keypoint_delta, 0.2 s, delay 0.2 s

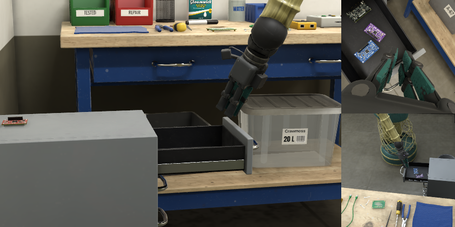R 155 324 1465, -37 88 31, 63 -1 78, 14. Camera 456, 0 23 97, 100 0 0

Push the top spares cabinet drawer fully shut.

R606503518496503464481504473
